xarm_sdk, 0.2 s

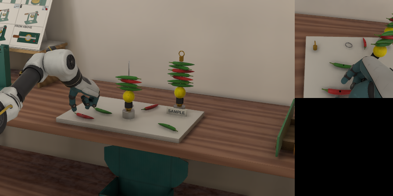R 464 -305 876, 21 31 -93, 83 -56 0, 17, tips 15 24 124, 15 69 125, 6 43 74, -10 40 66, -21 39 60. Base. Camera -836 -1057 1380, 88 36 -30, 38 -92 2
arm.set_servo_cartesian([463.9, -304.5, 875.8, 179.9, -22.1, 56.0])
arm.set_gripper_position(151)
arm.move_thumb(15.4, 24.3, 124.5)
arm.move_index(15.3, 69.4, 125.4)
arm.move_middle(6.5, 43.2, 73.8)
arm.move_ring(-10.2, 40.1, 66.2)
arm.move_little(-21.1, 39.2, 59.6)
base.move(0.0, 0.0, 0.0)

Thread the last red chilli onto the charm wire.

arm.set_servo_cartesian([466.1, -305.4, 875.4, 179.9, -22.1, 56.0])
arm.move_thumb(15.4, 24.2, 124.4)
arm.move_index(15.0, 69.3, 125.6)
arm.move_middle(6.4, 43.6, 73.9)
arm.move_ring(-10.3, 40.0, 66.1)
arm.move_little(-21.2, 39.1, 59.2)
